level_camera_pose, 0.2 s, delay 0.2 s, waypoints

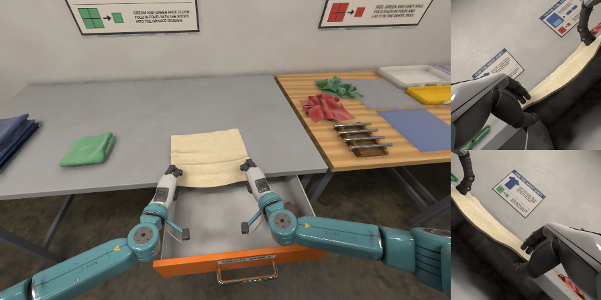R 69 529 393, -19 69 69, -19 -72 67, 33, tips 15 23 125, 21 71 126, 4 71 126. L -156 529 370, 5 69 72, -5 72 -69, 33, tips 15 -24 124, 21 -72 126, 4 -72 126. Base. Head -6 46. Camera 1347, 0 72 70, 100 0 0
R517632348481569569481428567033t500500500i500500500m500500500 L461632342505569572495572431033t500500500i500500500m500500500 B500500500 E500500

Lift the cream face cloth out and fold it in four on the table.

R517631347481570569481428567019t500505499i500490499m500491500 L461630341505569572495572431018t500494500i500510500m500510500
